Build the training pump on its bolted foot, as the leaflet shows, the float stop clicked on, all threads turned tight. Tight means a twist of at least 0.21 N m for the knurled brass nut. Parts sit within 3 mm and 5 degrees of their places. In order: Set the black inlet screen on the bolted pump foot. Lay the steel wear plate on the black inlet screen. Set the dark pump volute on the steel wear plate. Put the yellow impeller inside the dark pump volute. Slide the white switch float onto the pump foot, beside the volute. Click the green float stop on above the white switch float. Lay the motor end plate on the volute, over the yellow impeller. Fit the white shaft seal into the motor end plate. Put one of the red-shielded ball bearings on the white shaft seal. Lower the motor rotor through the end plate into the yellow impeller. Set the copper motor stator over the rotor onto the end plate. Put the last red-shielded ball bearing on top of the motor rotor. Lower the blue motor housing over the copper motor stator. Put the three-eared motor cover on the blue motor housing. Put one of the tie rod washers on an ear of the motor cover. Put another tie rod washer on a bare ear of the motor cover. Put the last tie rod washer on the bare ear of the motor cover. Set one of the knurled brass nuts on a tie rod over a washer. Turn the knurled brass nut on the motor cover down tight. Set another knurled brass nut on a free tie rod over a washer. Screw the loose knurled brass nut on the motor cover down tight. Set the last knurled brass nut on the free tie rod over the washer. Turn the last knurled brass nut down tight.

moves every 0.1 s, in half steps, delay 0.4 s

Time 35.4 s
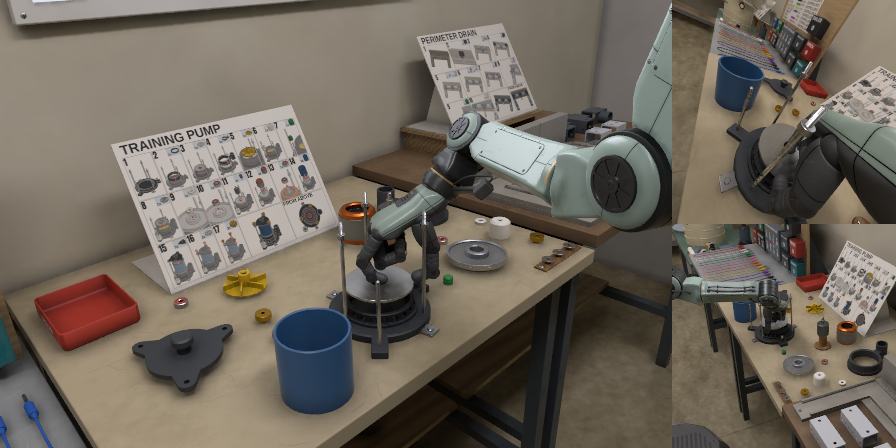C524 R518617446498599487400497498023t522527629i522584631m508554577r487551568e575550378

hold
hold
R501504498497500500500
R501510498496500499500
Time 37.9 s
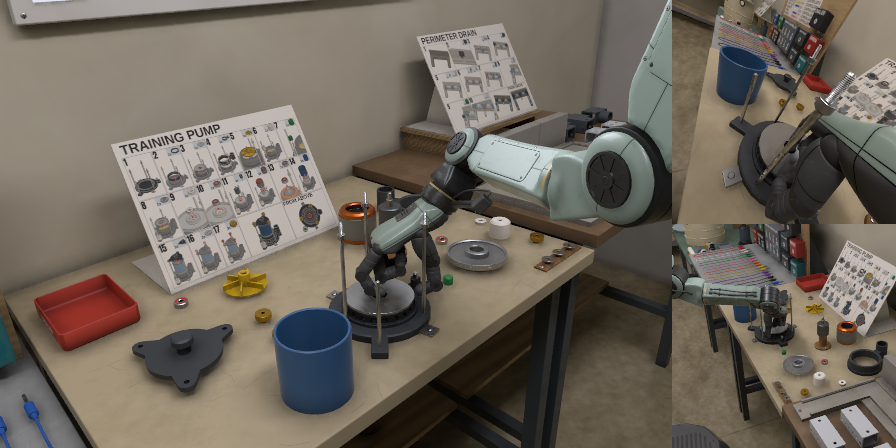C524 R518623446499599486400499498032t521521631i522591631m508553581r487549571e574549380

R500444500
R498434499r500500501
R498430499
R500430500
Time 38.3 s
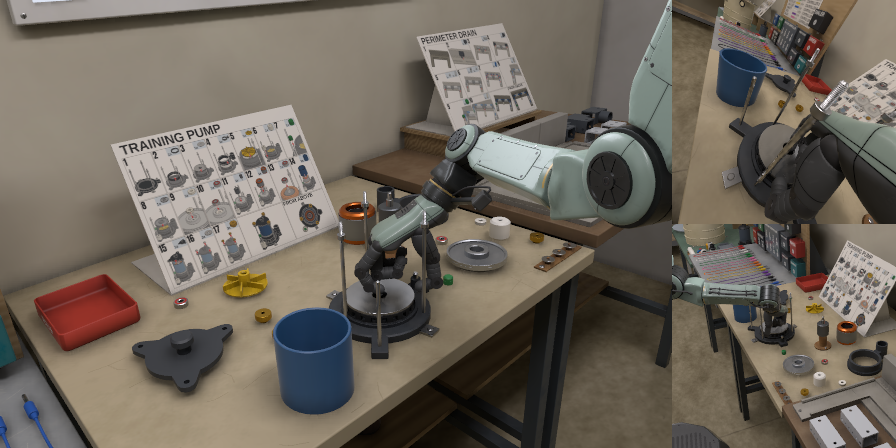C524 R518619446499599486400499498030t522522629i522590630m508552589r487549579e575549379

R500430500
R499428502
R499428502
R500430500
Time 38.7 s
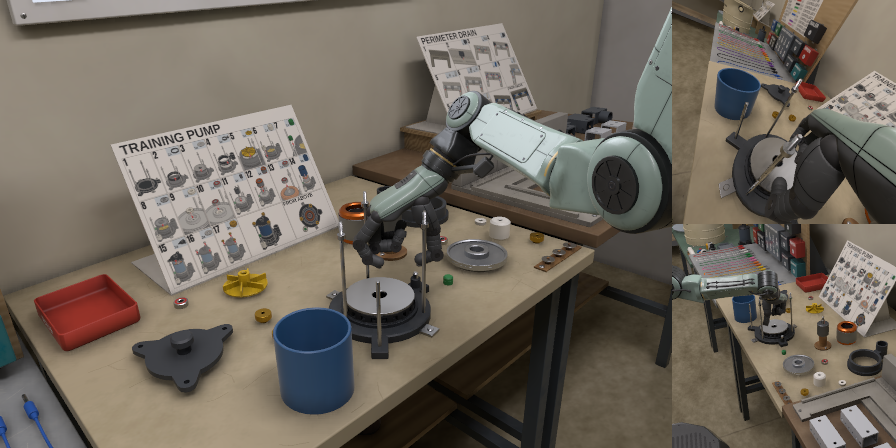C524 R518604446499599486400499498030t522522629i522590630m508553589r487549580e575550378

R500430500
R503438502
R506454505
R511472508
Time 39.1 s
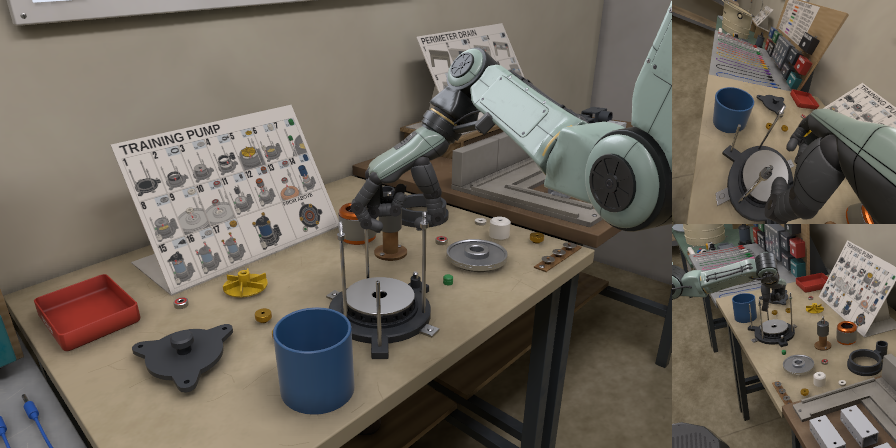C524 R518589446499599486400499498030t522522629i522590630m508553589r487549580e574549379

R519488511500500500500
R535502521502500501500
R553512532502502504500
R569518541504502505500
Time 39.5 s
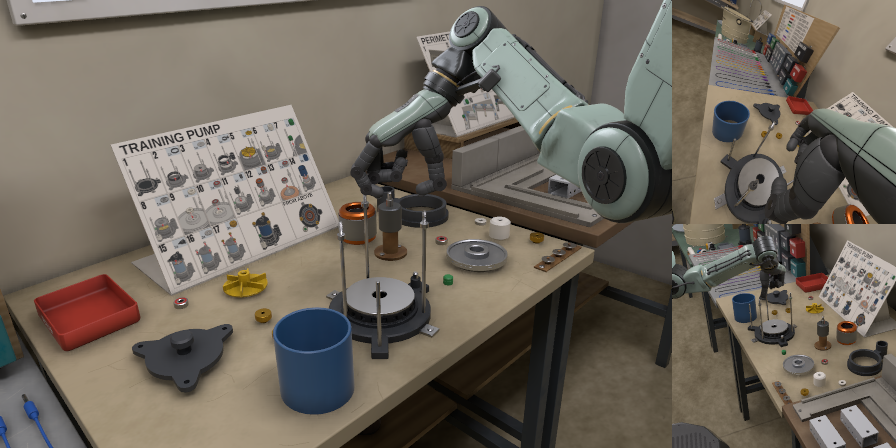C524 R519577446499599486400498498030t522522629i522590630m508553589r487549580e574548383

R580516550505502504500
R582514551506502502500
R575514546506502502500
R561512538
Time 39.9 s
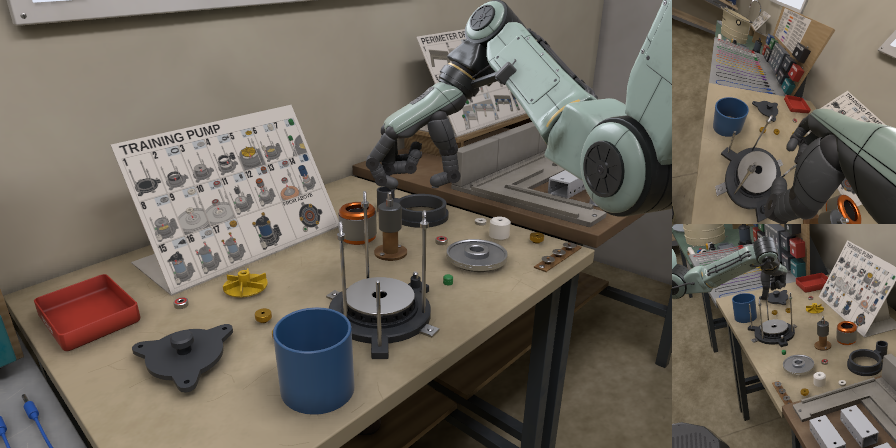C524 R528578452496599487400496499030t522522629i522590630m508553589r487549580e577548385

R543510527503500500500
R522508514503500500500
hold
R500500500
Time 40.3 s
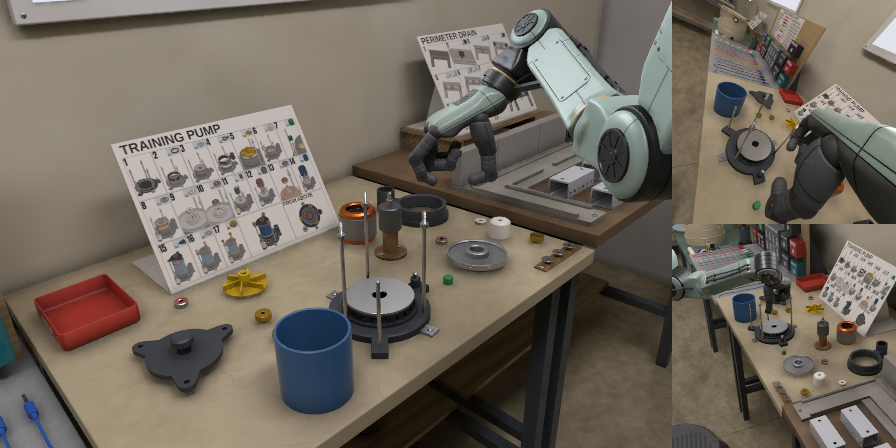C524 R545581463493599491400493500030t522522629i522590630m508553589r487549580e582546390

hold
hold
B502500500
B509500500
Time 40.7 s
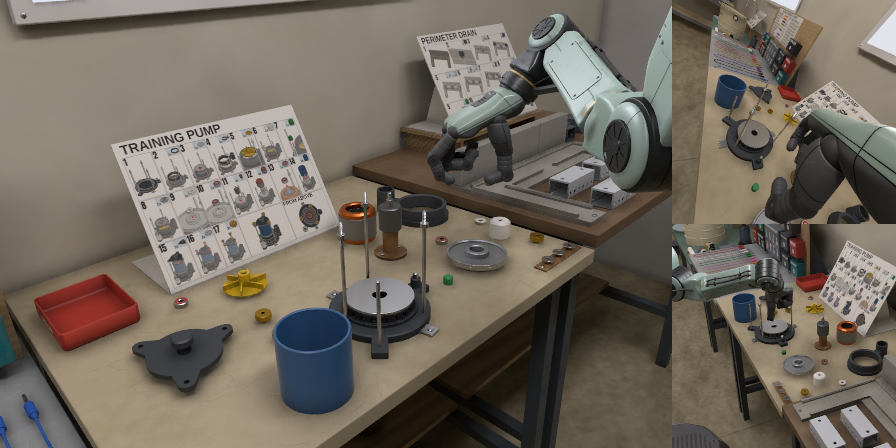C524 R550582466493599492400493500030t522522629i522590630m508553589r487549580e583545391

B519500500
B530500500
B539500500
B545500500
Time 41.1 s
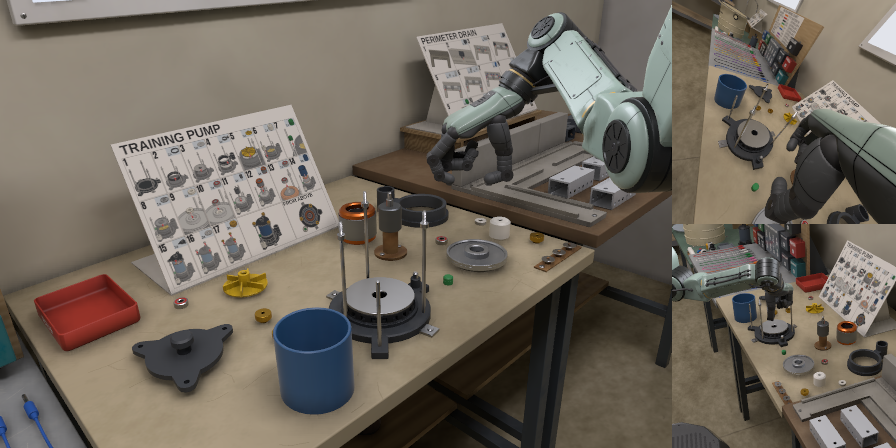C524 R550582466493599492400493500030t522522629i522590630m508553589r487549580e582545392

B551500500
B555500500
B558500500
B558500500
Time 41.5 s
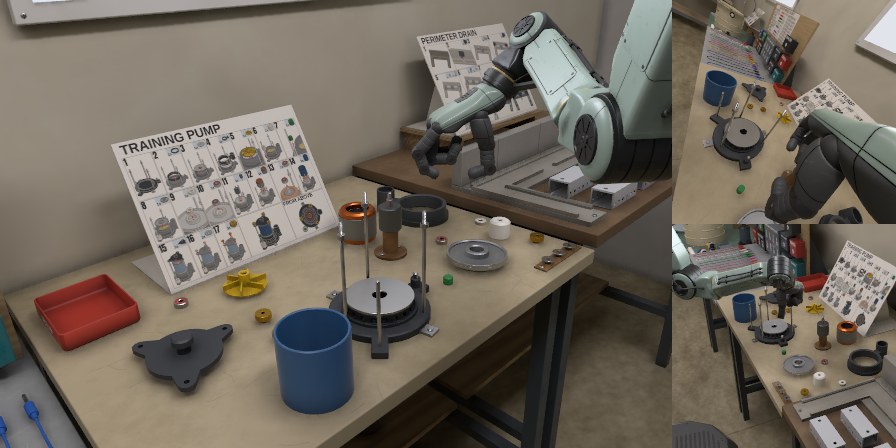C524 R542582478493599493400493500030t522522629i522590630m508553589r487549580e574545406

B558500500
B554500500
B549500500
R502498497 B542500500
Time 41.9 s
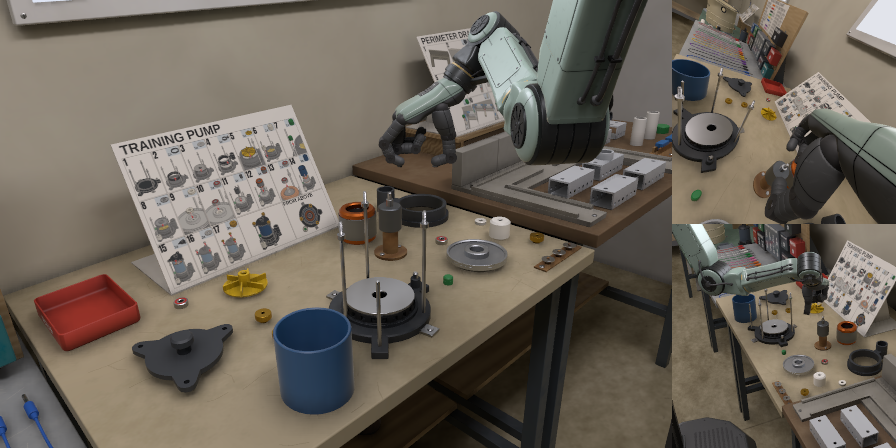C524 R528582498493599492400493500030t522522629i522590630m508553589r487549580e560545427

B535500500
B526500500
B516500500
hold
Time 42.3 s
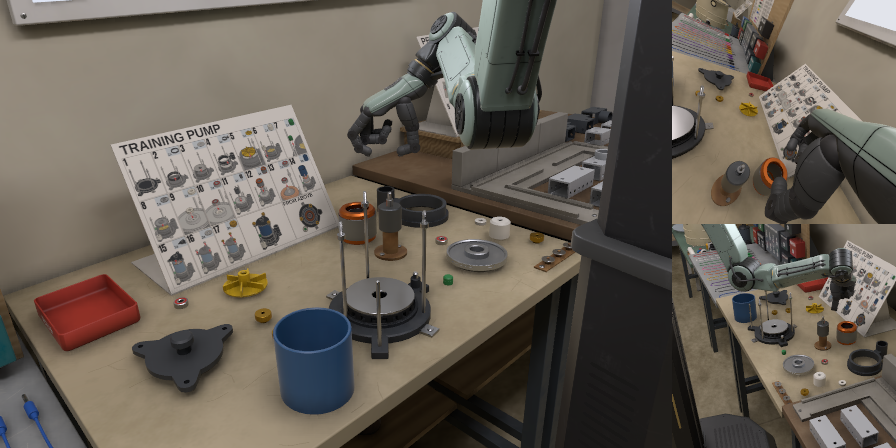C524 R516582518494599492400493500030t522522629i522590630m508553589r487549580e548545445

hold
B500500500
Rt500500502i500501503m500500502
Rt501494510i501509512m499502516
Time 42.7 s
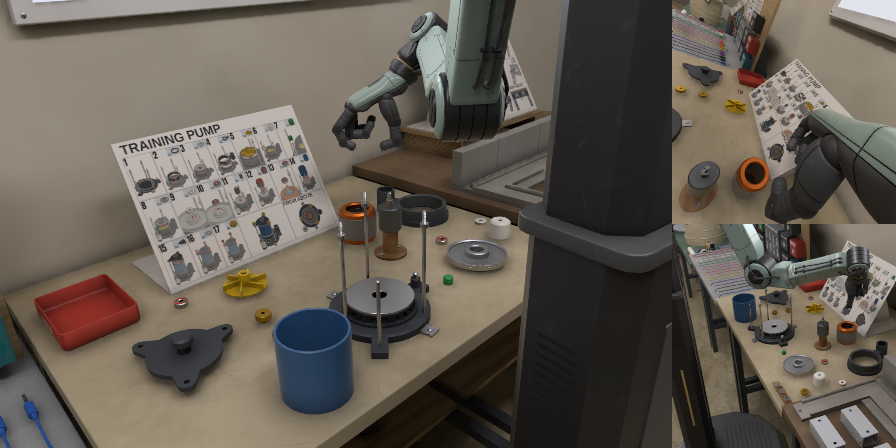C524 R510583527494599492400494500030t522522629i522590630m508553589r487549580e544545452

Rt502482518i504522518m498520543
Rt502471516i504529514m499547554
Rt498473507i506522505m501560539
Rt496484500i506510500m502545516
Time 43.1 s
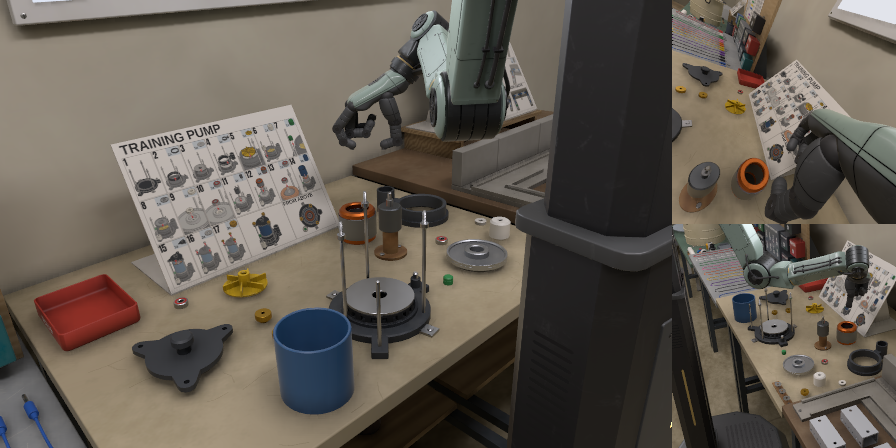C524 R511582526493599492400493500031t522522631i522591633m508552591r487549580e544545452

Rt497493499m502528502
Ri502501500m501514500
Rm500508499
hold
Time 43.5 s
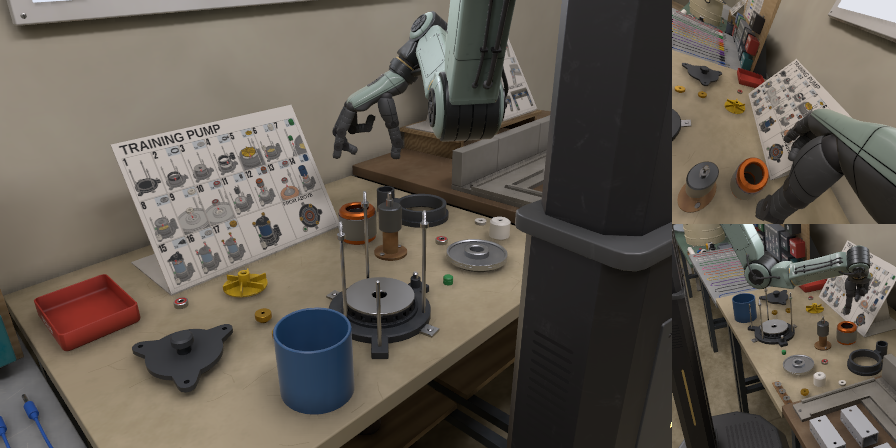C524 R511582526493599492400493500104t522491648i527623650m507606650r487549580e544545452

R509504504
R525512513502500501500
R543522527503502502500
R558532536505502504500
